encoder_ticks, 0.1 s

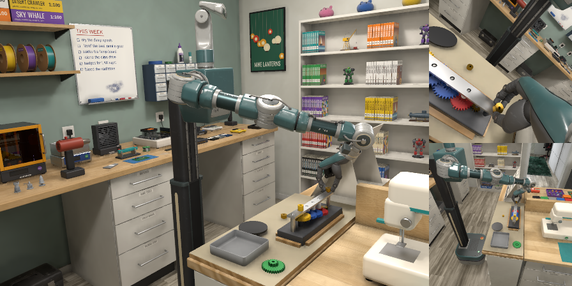R joints 73 -13 -72 8 82 -111 -155, 566 18 115, -1 0 -100, -100 4 1, 12, tips 15 34 123, 24 60 125, 6 61 125, -10 43 56, -22 42 50. Torso joints 840. Base. Camera 990 -1192 550, -60 78 -20, 80 60 -5
2881,1896,1226,2139,2977,786,283,12,15,34,123,24,60,125,6,61,125,-10,43,56,-22,42,50,840,0,0,2048

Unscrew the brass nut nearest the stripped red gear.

2865,1883,1410,2157,2748,751,221,11,15,33,123,24,61,125,6,62,125,-11,43,56,-21,42,50,839,0,0,2048
